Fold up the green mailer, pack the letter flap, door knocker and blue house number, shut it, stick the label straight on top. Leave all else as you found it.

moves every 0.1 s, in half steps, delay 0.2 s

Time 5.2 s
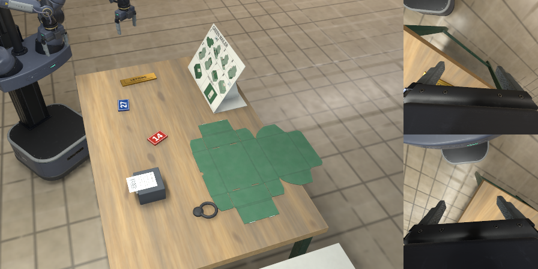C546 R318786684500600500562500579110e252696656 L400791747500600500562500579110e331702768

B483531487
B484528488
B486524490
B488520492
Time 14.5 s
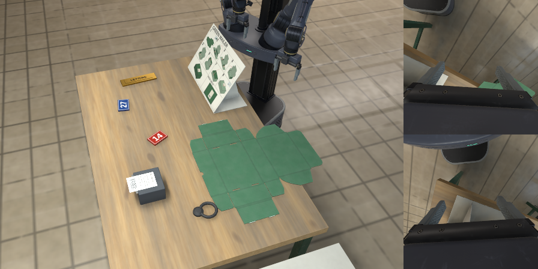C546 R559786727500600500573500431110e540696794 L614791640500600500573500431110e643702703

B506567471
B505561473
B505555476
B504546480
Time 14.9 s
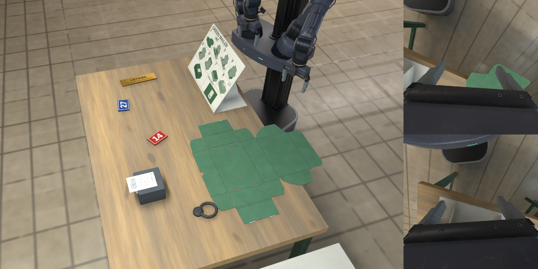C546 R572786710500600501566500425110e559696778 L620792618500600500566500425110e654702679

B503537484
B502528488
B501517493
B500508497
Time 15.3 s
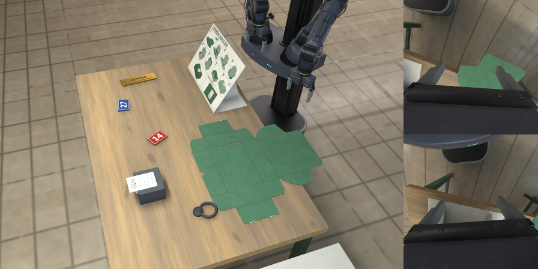C546 R580786698500600501562500422110e569696768 L622792603500600500562500422110e659702665

B500505498
B501510498
B502518496
B503525495
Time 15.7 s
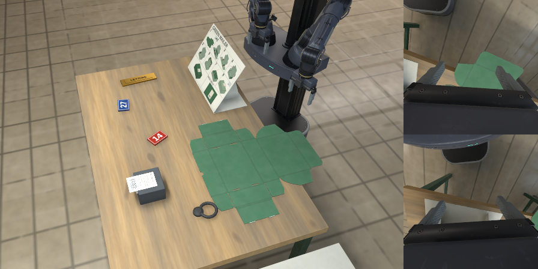C546 R581786696500600500561500421110e571696766 L623791601500600500561500421110e660702661

B503532493
B504539492
B505545490
B505551489
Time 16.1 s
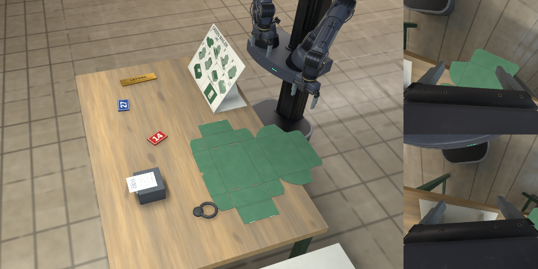C546 R586786687500600500560500420110e578696756 L626791591500600500560500420110e665702650

B506555488
B506561487
B507565486
B507568485
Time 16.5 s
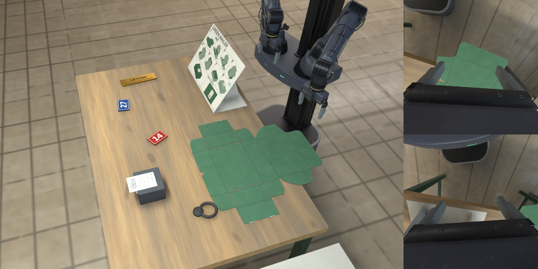C546 R596786670500600500557500418110e590696738 L633791573500600500557500418110e674702629

B508571485
B508574484
B508574484
B508575484
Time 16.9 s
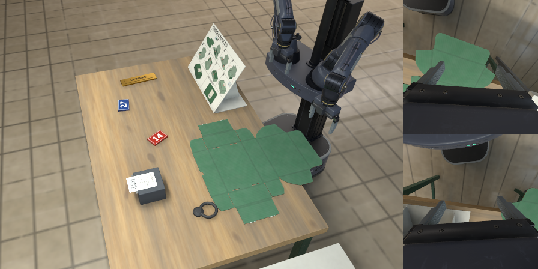C546 R607786646500600500554500416110e605696715 L640791548500600500554500416110e684702603

B508575484
B508575484
B508573484
B508570485
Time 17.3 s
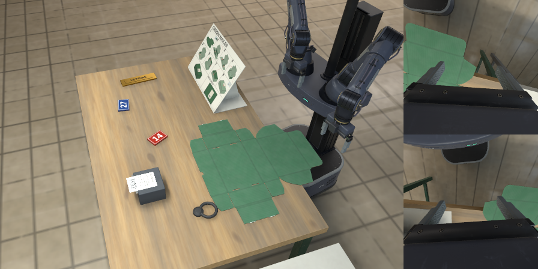C546 R619786621500600500550500413110e620696689 L647791521500600500550500413110e693702573

B508568485
B507565486
B506560487
B505555488
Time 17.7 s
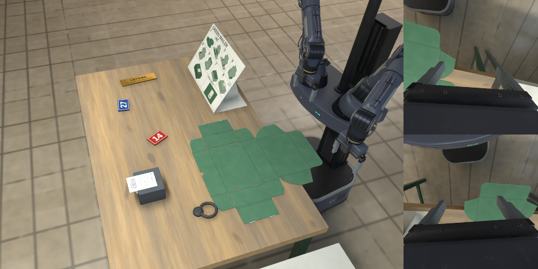C546 R628786597500600500546500411110e632696666 L652792496500600500546500411110e700702547

B505550490
B505544491
B504538492
B503531493
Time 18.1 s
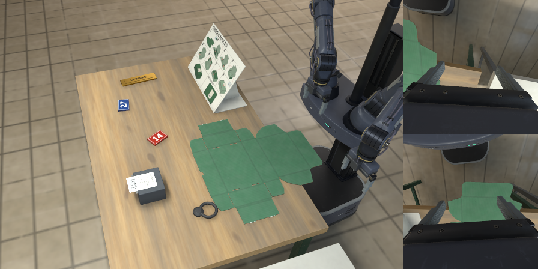C546 R635786578500600500543500410110e641696647 L655791476500600500543500410110e705702526

B502524495
B502517496
B501511498
hold
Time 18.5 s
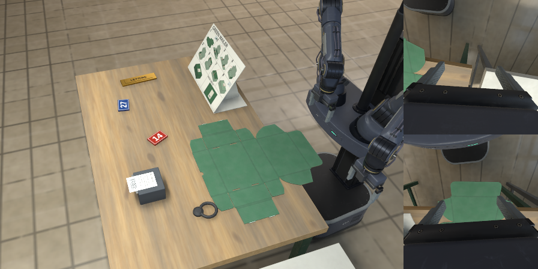C546 R639786567500600500541500409110e645696638 L657791465500600500541500409110e707702516

hold
hold
hold
hold
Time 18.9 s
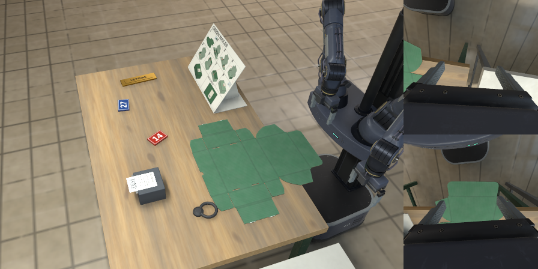C546 R639786566500600500541500409110e645696637 L657791464500600500541500409110e708702515

E495501
E474504
E442509
E407514
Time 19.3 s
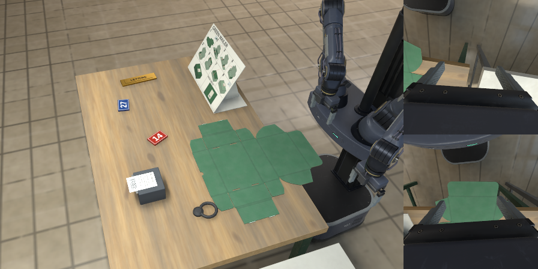C546 R639786566500600500541500409110e645696637 L657791464500600500541500409110e708702515

E382517
E373519
E383517
E409514
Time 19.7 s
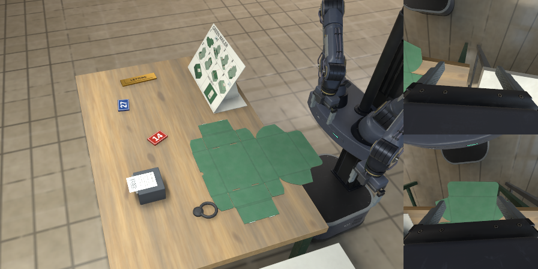C546 R639786566500600500541500409110e645696637 L657791464500600500541500409110e708702515

hold
hold
hold
hold
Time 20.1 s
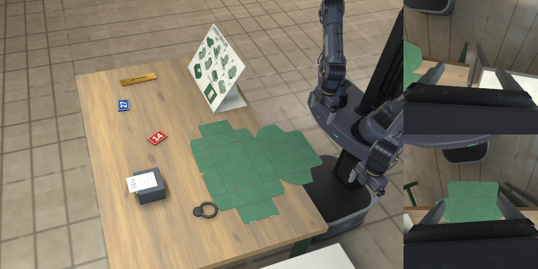C546 R639786566500600500541500409110e645696637 L657791464500600500541500409110e708702515

hold
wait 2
R501500503 L501500503
R501512503e500514500 L501510503e500514500
R501530503e500530500 L501528503e500530500
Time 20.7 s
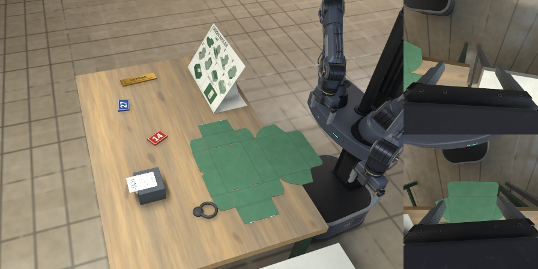C546 R639786566500600500541500409110e645696637 L657792464500600500541500409110e708702515

R501544503e498542499 L501542503e498542499
R501550503e499544497 L501550503e497544497
R501548503e499544497 L501548503e499544497
R501538503e500542500 L501538503e500542500
